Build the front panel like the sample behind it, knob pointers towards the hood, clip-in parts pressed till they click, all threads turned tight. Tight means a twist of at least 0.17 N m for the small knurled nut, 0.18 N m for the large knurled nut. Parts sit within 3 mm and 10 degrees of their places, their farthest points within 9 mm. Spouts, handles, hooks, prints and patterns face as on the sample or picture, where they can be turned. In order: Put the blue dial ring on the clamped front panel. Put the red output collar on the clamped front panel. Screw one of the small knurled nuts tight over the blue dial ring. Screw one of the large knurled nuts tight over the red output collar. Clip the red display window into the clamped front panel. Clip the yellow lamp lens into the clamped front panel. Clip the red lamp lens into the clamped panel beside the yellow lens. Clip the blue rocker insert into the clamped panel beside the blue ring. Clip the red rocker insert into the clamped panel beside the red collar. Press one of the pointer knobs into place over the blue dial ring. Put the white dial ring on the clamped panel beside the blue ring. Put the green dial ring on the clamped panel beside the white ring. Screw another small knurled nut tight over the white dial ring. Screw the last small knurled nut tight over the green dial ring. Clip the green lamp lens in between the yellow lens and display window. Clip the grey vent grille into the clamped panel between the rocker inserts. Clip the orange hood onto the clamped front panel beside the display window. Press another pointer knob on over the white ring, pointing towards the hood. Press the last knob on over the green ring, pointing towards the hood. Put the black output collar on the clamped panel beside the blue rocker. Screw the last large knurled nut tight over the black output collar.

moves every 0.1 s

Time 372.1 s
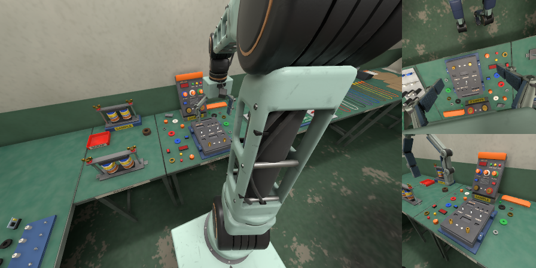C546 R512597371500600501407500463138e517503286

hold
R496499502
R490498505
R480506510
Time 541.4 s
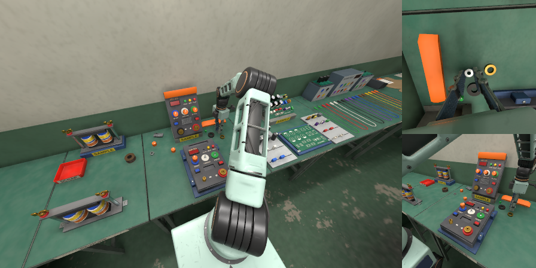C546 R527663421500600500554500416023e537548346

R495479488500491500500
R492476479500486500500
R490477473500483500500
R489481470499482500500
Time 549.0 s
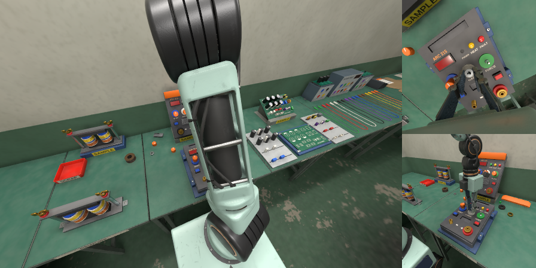C546 R502647356499600500600501506023e495510301

R502501500500494499500
R501501500500483499500
R500500500500470500500
R500500500500458500500
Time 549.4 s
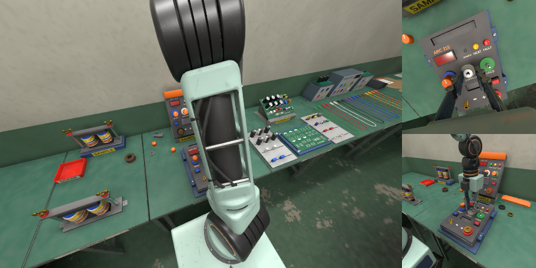C546 R503647356500600500597500525034e496509301

R500500500500450500500
R499500500499447500500
R500500500499446501500
R500500500500445501500
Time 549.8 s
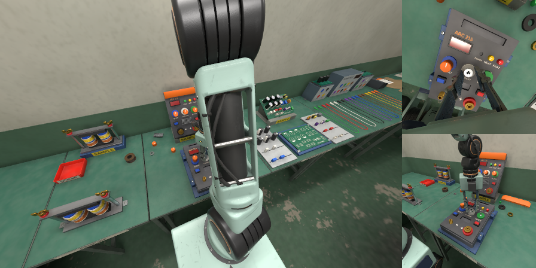C546 R503647356500600500544500590034e501509302

R500500500500445501500
R499500500500446501500
R500500500500447501500
R500500499500447500500
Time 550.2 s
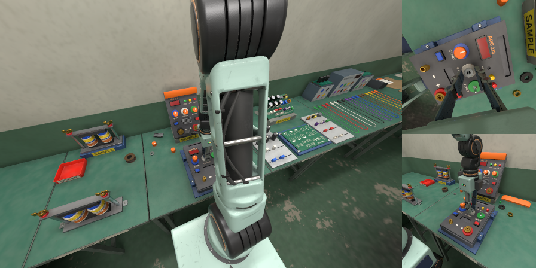C546 R503647356500600500463500593034e506508303

R500500500500445500500
R500500500499445501500
R500500500499446501500
R500500500500446501500
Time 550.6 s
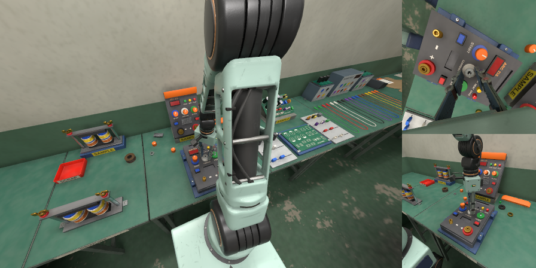C546 R503647356500600500406500535034e510508304

R500500500500446501500
R500500500500445500500
R499500500500446500500
R500500500500446501500
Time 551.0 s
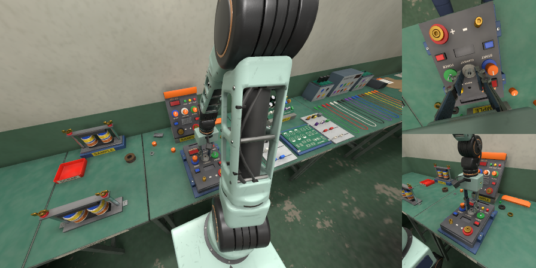C546 R503647356500600500411500455034e514508304

R500500500500446501500
R500500500500446501500
R500500500500445501500
R500500500500446500500
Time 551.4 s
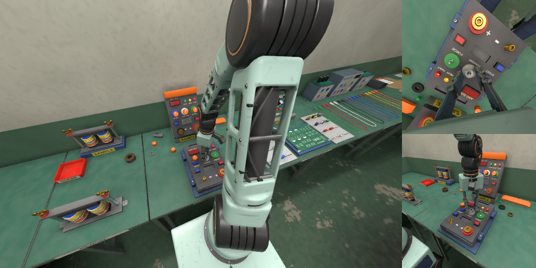C546 R503647356500600500474500403034e518508305

R500499500500446500500
R499499500500445501500
R500500500500445501500
R500500500500446501500
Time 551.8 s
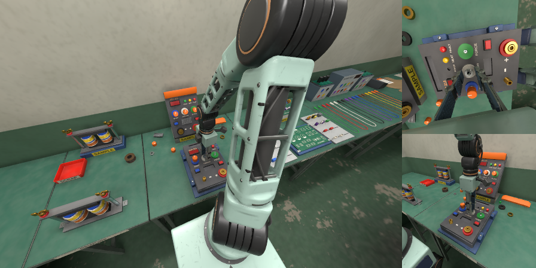C546 R503647356500600500554500416034e523509306

R500500500500446501500
R500500500501446501500
R500500500501448501500
R500500500500454500500
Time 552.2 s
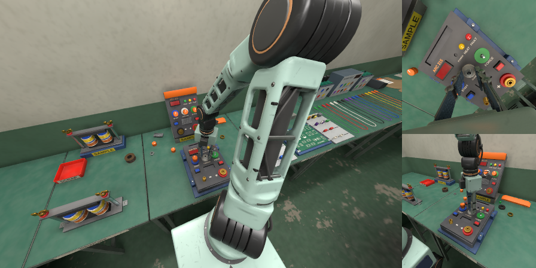C546 R503647356500600500598500481034e528510306

R500500500500464500500
R499500500500480500500
R500500500
hold
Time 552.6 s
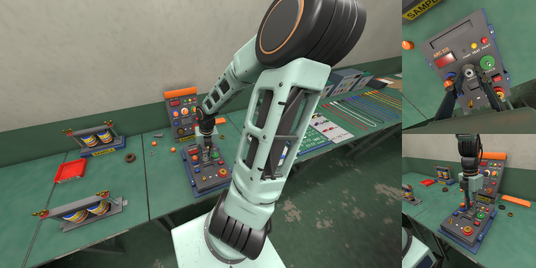C546 R503647356501600500599499516034e531510307

hold
R500500500500503501481
R500500500500507500500
R500500500500517500500
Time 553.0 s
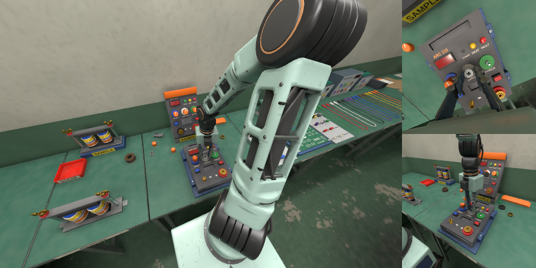C546 R503647356500600500599500510025e530510307

R500500500500529500500
R500500500500541500500
R500500500500550499500
R500500500500554499500
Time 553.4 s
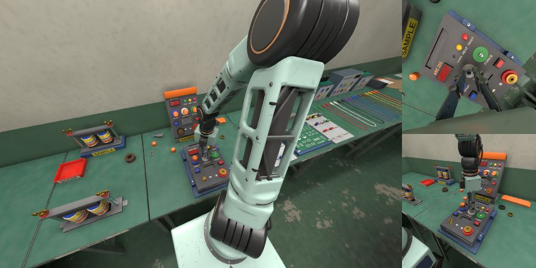C546 R502647356500600500588500453023e526509306

R501500500499555499500
R501500500499555499500
R501500500500554499500
R501500500500554499500
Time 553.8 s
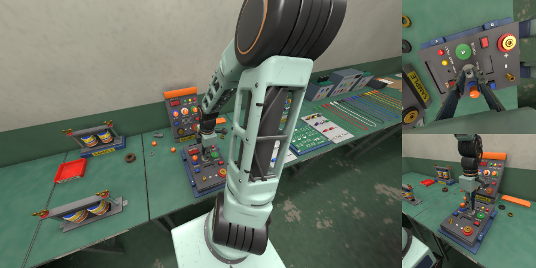C546 R503647356499600500524501403023e521508305

R501500500499554499500
R501501500499554499500
R501501500499554499500
R501501500499555499500
